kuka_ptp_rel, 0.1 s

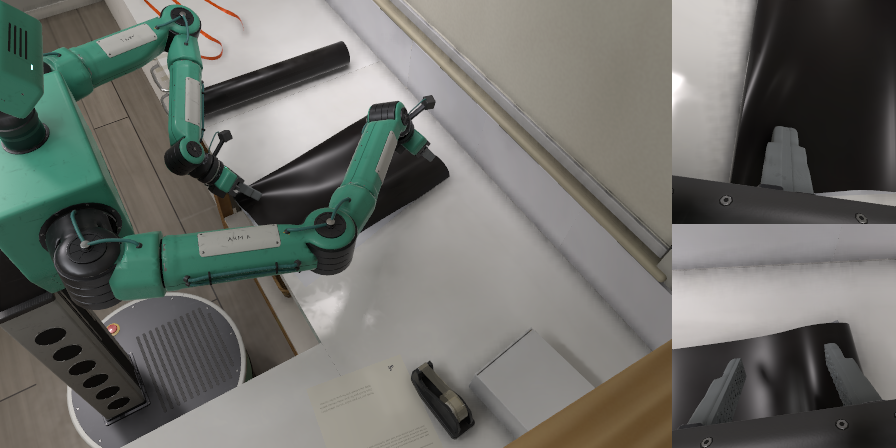R joints 83 20 -89 63 -118 58 42, 854 -111 73, 57 8 -82, 15 -99 1, 72. L joints 80 25 -111 134 -159 80 136, 440 -3 18, 62 -31 -72, 7 -89 45, 0. Torso joints 660. Camera 200 -874 1134, 27 51 -82, 87 -49 -1

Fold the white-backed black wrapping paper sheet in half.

L: GRIP(0.3)
